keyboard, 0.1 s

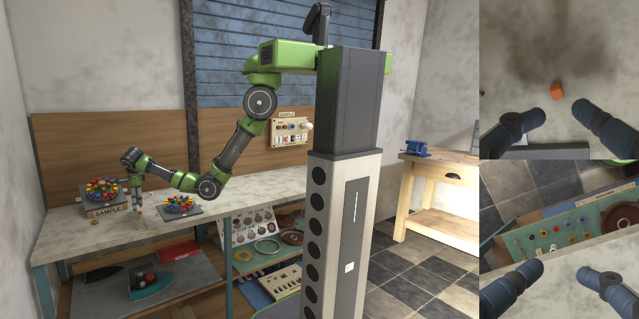R 594 420 1448, 0 100 0, -96 0 -26, 66, tips 0 -21 146, 12 104 128, -12 21 147. L -469 461 1095, 0 100 0, -37 0 93, 63, tips 0 19 145, 12 -104 128, -12 -18 146. Base. Camera 519, 0 23 97, 100 1 0

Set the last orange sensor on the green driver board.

R> x1 L> f10 e1 x1
